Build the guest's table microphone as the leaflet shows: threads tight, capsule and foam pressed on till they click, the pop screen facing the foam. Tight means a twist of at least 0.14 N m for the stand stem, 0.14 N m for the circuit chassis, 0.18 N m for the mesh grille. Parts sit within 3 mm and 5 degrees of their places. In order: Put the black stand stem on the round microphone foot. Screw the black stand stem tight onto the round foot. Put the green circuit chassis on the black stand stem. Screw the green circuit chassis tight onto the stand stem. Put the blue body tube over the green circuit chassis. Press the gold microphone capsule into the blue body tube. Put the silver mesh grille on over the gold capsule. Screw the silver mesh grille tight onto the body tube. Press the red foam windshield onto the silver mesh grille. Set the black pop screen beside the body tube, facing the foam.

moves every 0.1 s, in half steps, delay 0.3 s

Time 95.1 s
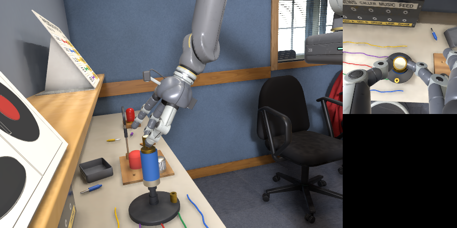C514 R481552406443581485475500597020t500477675i530595676m500520677r470602674e554405396

hold
hold
hold
R500502500
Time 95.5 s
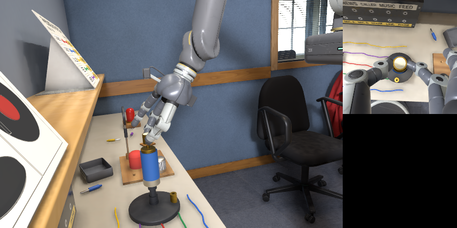C514 R481550406443581485475501597020t500477675i530595676m500520677r470602674e555403397

R500508500
R500510500
R500508500
R500508500
R501508502
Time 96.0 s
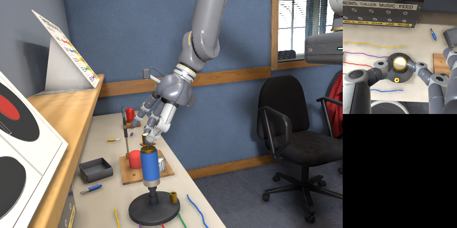C514 R481551406443581485475501597020t500477675i530595676m500520677r470602674e554405396

hold
hold
R500502500
R500496500
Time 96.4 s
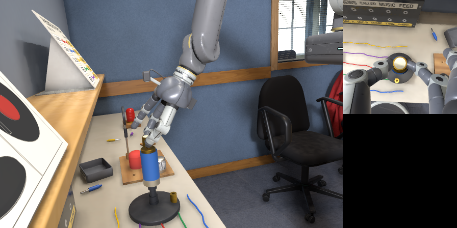C514 R481552406443581485475501597020t500477675i530595676m500520677r470602674e553405396

R500492500
R501488502
hold
hold
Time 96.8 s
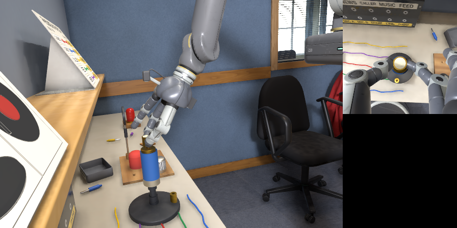C514 R481551406443581485475500597020t500477675i530595676m500520677r470602674e554404396

hold
R497502500
R498506501
R498508501
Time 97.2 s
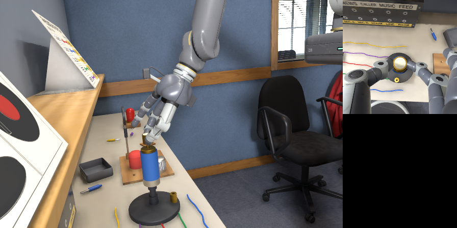C514 R481550406443581485475500597020t500477675i530595676m500520677r470602674e554404397

R500508500
R502508499
R501508502
R500506500
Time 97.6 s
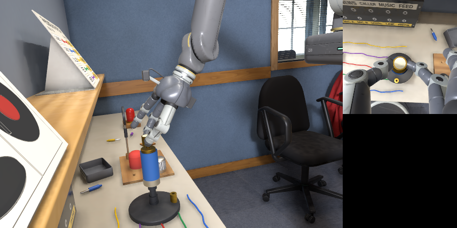C514 R481552406443581485475501597020t500477675i530595676m500520677r470602674e553405396

hold
hold
hold
R500504500
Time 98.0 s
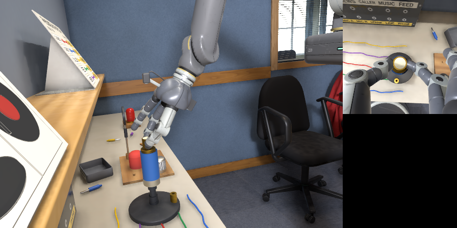C514 R481553406443581485475500597020t500477675i530595676m500520677r470602674e553406396

R500510500
R500512500e490510501
R500516500e490512501
R500520500e489516496
R502524499e489516496
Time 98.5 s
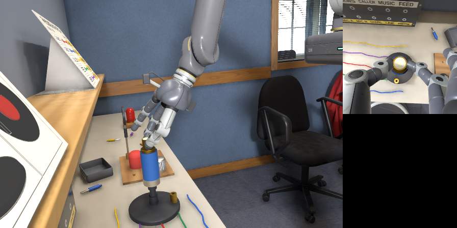C514 R481554406443581485475500597020t500477675i530595676m500520677r470602674e552407395

hold
hold
R500514500
R500506500
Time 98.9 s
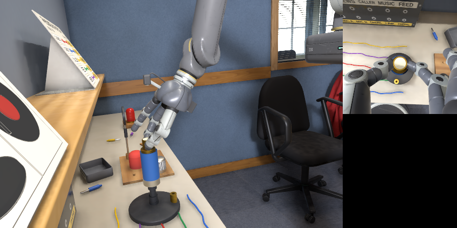C514 R481554406442580485476500597020t500478674i530595676m500521677r470602674e551408395

R500498500
R500492500
R500492500
hold
